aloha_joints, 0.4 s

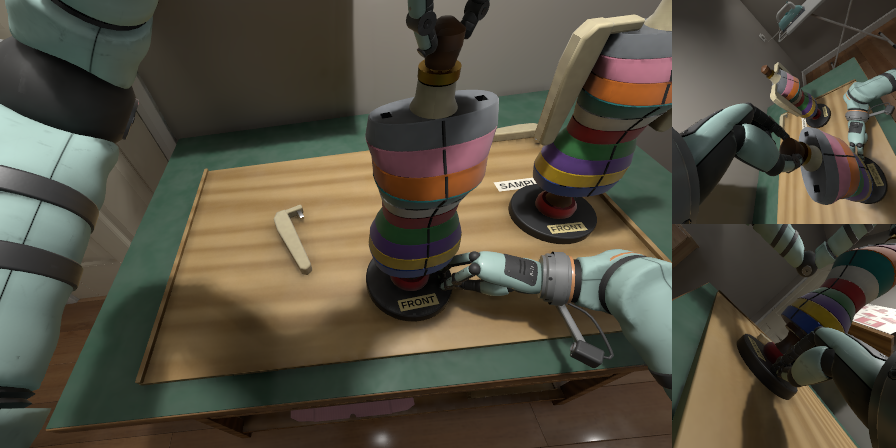R joints 43 35 -21 105 119 -66 -37, 496 -22 32, 5 65 -75, 4 75 66, 0, tips 10 42 102, 18 40 105, 2 45 107. L joints 114 46 -34 100 130 -128 83, 497 32 362, 2 -1 -100, -76 64 -2, 14, tips 13 -21 104, 13 -58 105, 5 -37 59. Torso joints 109. Base. Head 18 31. Camera 241 27 443, 60 27 -75, 30 -95 -10
[1.991, 0.811, -0.585, 1.738, 2.272, -2.228, 1.457, 0.17, 0.013, -0.021, 0.104, 0.013, -0.058, 0.105, 0.005, -0.037, 0.059, 0.752, 0.606, -0.373, 1.831, 2.076, -1.144, -0.646, 0.00, 0.010, 0.042, 0.102, 0.018, 0.040, 0.105, 0.002, 0.045, 0.107, 0.109, 0.000, 0.000, 0.000, 0.316, 0.549]

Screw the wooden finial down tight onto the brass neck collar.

[1.992, 0.810, -0.584, 1.732, 2.272, -2.229, 1.453, 0.00, 0.010, -0.031, 0.102, 0.015, -0.048, 0.104, 0.005, -0.037, 0.058, 0.751, 0.597, -0.387, 1.810, 2.066, -1.150, -0.653, 0.00, 0.014, 0.041, 0.103, 0.017, 0.034, 0.102, 0.003, 0.037, 0.104, 0.108, 0.000, 0.000, 0.000, 0.314, 0.549]
